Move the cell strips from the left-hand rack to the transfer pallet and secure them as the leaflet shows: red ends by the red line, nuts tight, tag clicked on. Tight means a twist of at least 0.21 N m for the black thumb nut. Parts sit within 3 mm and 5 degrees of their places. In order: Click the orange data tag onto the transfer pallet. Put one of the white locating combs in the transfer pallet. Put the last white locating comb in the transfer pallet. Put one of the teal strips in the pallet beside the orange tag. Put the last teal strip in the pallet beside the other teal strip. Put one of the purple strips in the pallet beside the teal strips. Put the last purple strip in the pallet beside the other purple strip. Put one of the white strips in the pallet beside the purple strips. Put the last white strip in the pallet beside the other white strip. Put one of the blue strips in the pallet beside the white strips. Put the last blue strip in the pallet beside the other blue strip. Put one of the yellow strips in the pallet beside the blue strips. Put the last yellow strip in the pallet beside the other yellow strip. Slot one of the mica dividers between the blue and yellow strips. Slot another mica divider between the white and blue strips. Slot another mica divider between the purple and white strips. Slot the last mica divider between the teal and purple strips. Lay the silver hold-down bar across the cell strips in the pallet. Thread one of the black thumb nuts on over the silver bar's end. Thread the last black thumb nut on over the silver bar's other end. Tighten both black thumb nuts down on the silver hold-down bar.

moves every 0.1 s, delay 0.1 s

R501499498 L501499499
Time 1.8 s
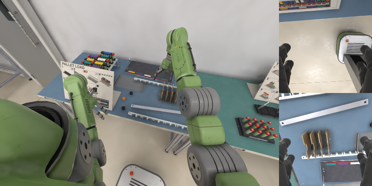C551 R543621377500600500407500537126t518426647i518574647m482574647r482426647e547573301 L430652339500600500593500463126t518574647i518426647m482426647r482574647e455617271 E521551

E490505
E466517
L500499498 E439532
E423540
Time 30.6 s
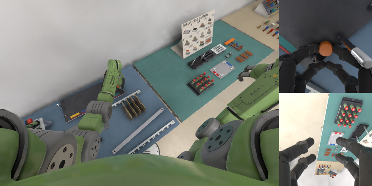C562 R631607325536587535430500571040t518472647i518528647m482528647r482472647e567605264 L462695371500600502526498596023t518519646i518480647m482493646r482507646e454622293 E500562

Lt500504500i500496500m500496500r500504500
Lt500507500i500494499m500488500r500512500
Li500493500m500486501r500513501
Lt500502501i500496500m500489501r500511501
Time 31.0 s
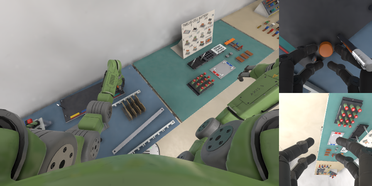C562 R631607325536587535430500571040t518472647i518528647m482528647r482472647e567605264 L462695371500600502526499596033t518525646i518476646m482486646r482514646e454622293 E500562

Lt500498501i500501501
Lt500496500i500503500m500496500
Lt500497500i500503500m500497500
hold
hold
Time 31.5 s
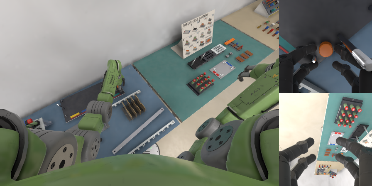C562 R631607325536587535430500571040t518472647i518528647m482528647r482472647e567605264 L462695371500600502526498596030t518523647i518477647m482477647r482522646e454622293 E500562

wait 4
L500495499
L500490499t500498500i500501500m500502500r500499500
L500488499t500495500i500505500m500505500r500495500
L500489499498500500500t500495500
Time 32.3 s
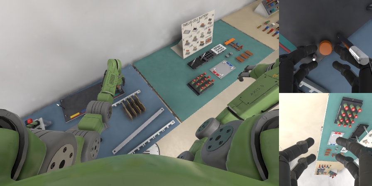C562 R631607325536587535430500571040t518472647i518528647m482528647r482472647e567605264 L462693371500600502526498597029t518522647i518477647m482477647r482522646e454622293 E500562

L500493500t500495500i500505500m500505500r500495500
Lt500495500i500505500m500505500r500495500
Lt500495500i500505500m500505500r500495500
L499499499t500495500i500505500m500505500r500495500
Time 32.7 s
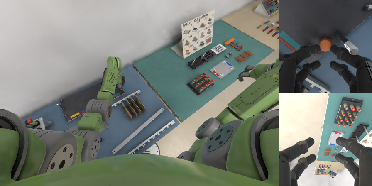C562 R631607325536587535430500571040t518472647i518528647m482528647r482472647e567605264 L462690371500600500526500597017t518515647i518483647m482483647r482516647e455621294 E500562

Lt500495500i500505500m500505500r500495500
Lt500495500i500505500m500505500r500495500
Lt500495500i500505500m500505500r500495500
Lt500495500i500505500m500505500r500495500
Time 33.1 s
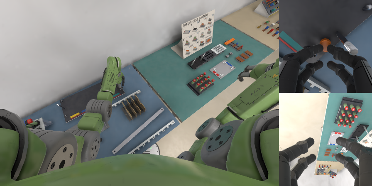C562 R631607325536587535430500571040t518472647i518528647m482528647r482472647e567605264 L462690371500600500526500597004t518509647i518489647m482489647r482511647e455621294 E500562

L499502499i500505500m500505500r500495500
L499506499t500497498i500505498m500504498r500496498
L499508499t500491496i500513494m500512494r500488494
L500510498t500485492i500521489m500521489r500480489
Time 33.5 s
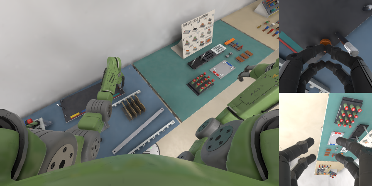C562 R631607325536587535430500571040t518472647i518528647m482528647r482472647e567605264 L462691371500600500526500597000t518505647i518492647m482493647r482506647e455621294 E500562

L499513498t500476486i500534478m500533478r500467478
L499516497t500471480i500541470m500540469r500460469
L499516496t500472481i500540471m500539470r500461470
L499515496
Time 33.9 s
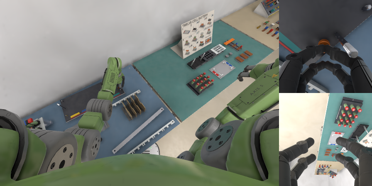C562 R630607326536586535430500571040t518472647i518528647m482528647r482472647e567605266 L462692373499600501526499597000t518503645i518493645m482495646r482505646e455621296 E500562

L499510496
L499504496
L499498496
L499493496
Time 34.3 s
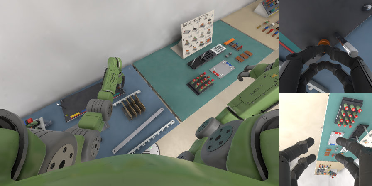C562 R630607326536587535430500571040t518472647i518528647m482528647r482472647e567605265 L462691372499600501526499596000t518503645i518494645m482495645r482504646e455621295 E500562

L499492497
hold
hold
L500499499
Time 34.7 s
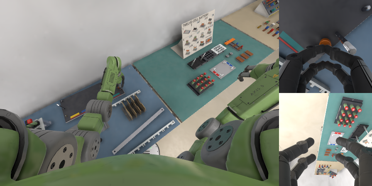C562 R631607325536587535430500571040t518472647i518528647m482528647r482472647e567605264 L462689371500600500526500597000t518503645i518493645m482495645r482504646e455621293 E500562

L499499500
L499489500
L499477498t501473481i500539471m500538470r500462470
L498470490501495500500t500480486i500532478m500530478r500470478
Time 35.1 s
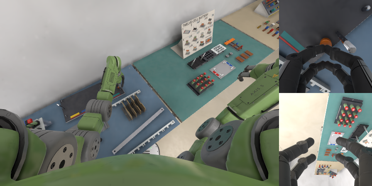C562 R631607325536587535430500571040t518472647i518528647m482528647r482472647e567605264 L462688371500600500526500597000t518503645i518493645m482495645r482504646e454620294 E500562

L496469480502488500500t500498496i500511493m500509493r500491493
L492479468502480501500t500514500i500491500m500489500r500511500
L490493457503473501500t500516501i500486502m500485501r500515501
L489506452503469501500m500487502r500514502
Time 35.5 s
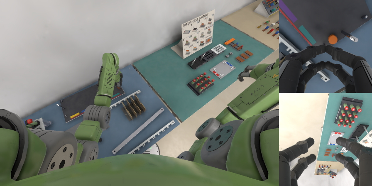C562 R631607325536587535430500571040t518472647i518528647m482528647r482472647e567605264 L460676363499600503509497600000t518508644i518494644m482493644r482506644e453621284 E500562

L489515452502469502500t500505501m500493502r500508502
L490521456502471502500t500500501i500498501m500498501r500502501
L491524461502475502500
L493521470501481502500i500501500m500501500r500499500
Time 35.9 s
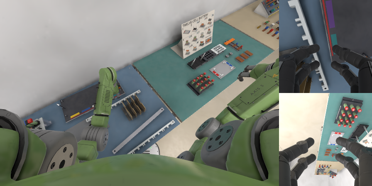C562 R631607326536587535430500571040t518472647i518528647m482528647r482472647e567605265 L456681344495600507465491593023t518519646i518481647m482481647r482520647e452629263 E500562

L495516479500487502500t500499500r500499500
L497509488500492501500m500501500r500499500
Li500501500m500501500r500499500
Lt500499500r500499500
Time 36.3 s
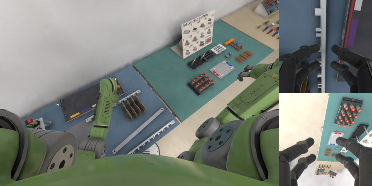C562 R631607326536587535430500571040t518472647i518528647m482528647r482472647e567605265 L454688335491599507446489584021t518518646i518481647m482481647r482519647e451632254 E500562

L499500499i500501500m500501500r500499500
Lm500501500r500499500
hold
L500503499
L500511498
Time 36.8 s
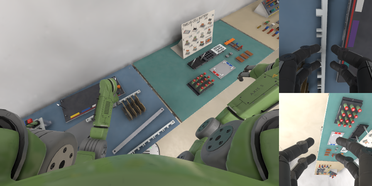C562 R631607326536587535430500571040t518472647i518528647m482528647r482472647e567605265 L453688334491599507446489583019t518517646i518482647m482483646r482517647e451632253 E500562

L499518498t500496500i500505500m500504500r500496500
L499519499i500506500m500505500r500495500
L500515500t500495500i500506500m500505500r500495500
L500508499t500496500i500506500m500505500r500495500
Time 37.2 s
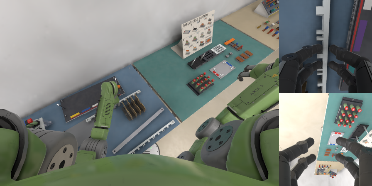C562 R631607326536587535430500571040t518472647i518528647m482528647r482472647e567605265 L453696334491599507446489583011t518514646i518487647m482486647r482514647e451634253 E500562

Lt500495500i500501499m500502500r500495500
Lt500492497i500513494m500512495r500488495
Lt500481490i500529483m500528484r500472484
Lt500472482i500541471m500540472r500461472
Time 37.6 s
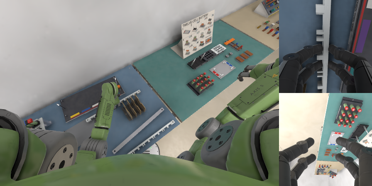C562 R631607326536587535430500571040t518472647i518528647m482528647r482472647e567605265 L453697334491599507446489583006t518511647i518489647m482488646r482511647e451634253 E500562

Lt500472482i500541471m500540472r500461472
Lt500473483
hold
hold
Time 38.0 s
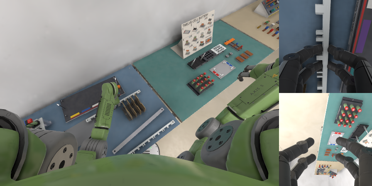C562 R631607326536587535430500571040t518472647i518528647m482528647r482472647e567605265 L454697334491599507446489583004t518509646i518489646m482489646r482509645e451634253 E500562

L491488504
L482475510501501500500
L473463515
L467457518500501499500
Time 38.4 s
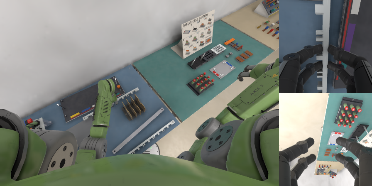C562 R631607326536587535430500571040t518472647i518528647m482528647r482472647e567605265 L448690337491599508447489584004t518509646i518489646m482489646r482509645e450633255 E500562

L462455522500501499500
L459457524500501500500
L455464526500501500500
Re500501500 L451472528500501500500e483479537
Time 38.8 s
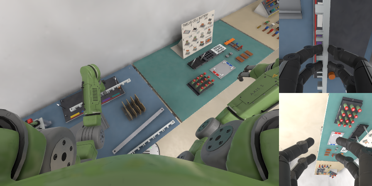C562 R631607326536587535430500571040t518472647i518528647m482528647r482472647e567605265 L432671347493599508448489585004t518509645i518489646m482489646r482509645e448627266 E500562

L448485530500502500500
L447499531501502499500
L449513530
L453522527501501500500
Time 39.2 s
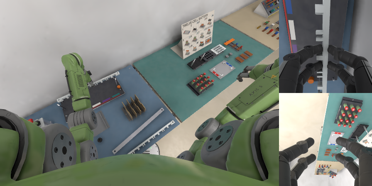C562 R631608325536587535430500571040t518472647i518528647m482528647r482472647e567606265 L410669361495600508450490586004t518509645i518489646m482489646r482509645e439621282 E500562

L468532518
L485539508
L496536501502500501500
L501527499
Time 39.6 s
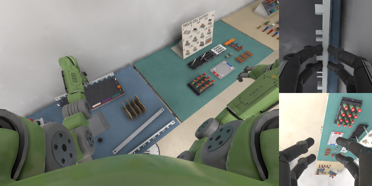C562 R631608325536587535430500571040t518472647i518528647m482528647r482472647e568606264 L398683368495600507450491586004t518509645i518489646m482489646r482509645e432619292 E500562

L502515499
hold
hold
hold
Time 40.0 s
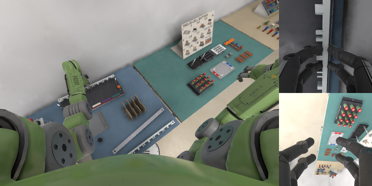C562 R631608325536587535430500571040t518472647i518528647m482528647r482472647e567606264 L398689368495599509450490586004t518509645i518489646m482489646r482509645e431622292 E500562

hold
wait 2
L501499498
Lm500540472r500463474
hold
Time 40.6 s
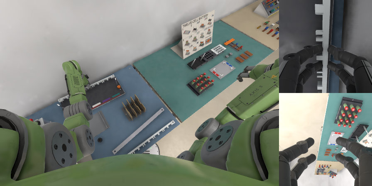C562 R631608325536587535430500571040t518472647i518528647m482528647r482472647e567606264 L398689368495599509450489586004t518509645i518489646m482489646r482509645e432622291 E500562

hold
L500500500499500499500
L500502500496500498500
L500504500494500498500
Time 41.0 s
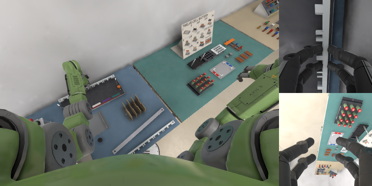C562 R631608325536587535430500571040t518472647i518528647m482528647r482472647e567606264 L398690368496600508450491586004t518509645i518489646m482489646r482509645e431622292 E500562

L500504501496500498500
L500504500
L500504498
L501504498500500500500
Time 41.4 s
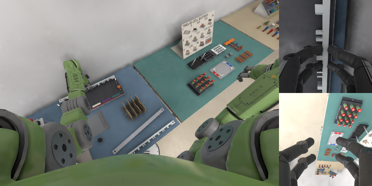C562 R631608325536587535430500571040t518472647i518528647m482528647r482472647e568606264 L398692368498600502450497587004t518509645i518489646m482489646r482509645e430619296 E500562

L501504499
L500505499
L500505499
L500505499
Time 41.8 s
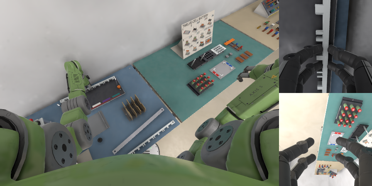C562 R631608325536586535430500571040t518472647i518528647m482528647r482472647e567606264 L398695368498600502450497587004t518509645i518489646m482489646r482509645e429619297 E500562

L500504499
hold
hold
hold
L500501499t500478487i500534479m500534479r500469481
